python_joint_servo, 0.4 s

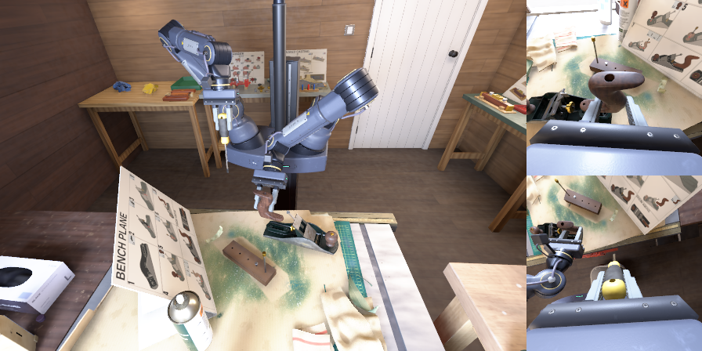R joints -109 -14 -63 118 -37 75 54, 328 -128 317, 25 4 -97, 4 -100 -3, 32. L joints 3 56 35 129 -137 70 -55, 474 39 106, 79 -6 -61, -11 -99 -5, 42. Torso joints 588. Base. Camera 1038 204 670, -77 -22 -59, -24 97 -5
right.servo_j([-1.897, -0.248, -1.103, 2.058, -0.646, 1.305, 0.943])
right.gripper.move(0.032)
left.servo_j([0.044, 0.970, 0.604, 2.248, -2.399, 1.213, -0.964])
left.gripper.move(0.042)
torso.move(0.588)
base.move(0.000, 0.000, 0.000)

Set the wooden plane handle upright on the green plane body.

right.gripper.move(0.000)
left.servo_j([0.048, 1.005, 0.581, 2.243, -2.440, 1.226, -0.944])
left.gripper.move(0.032)
base.move(0.000, 0.000, 0.001)
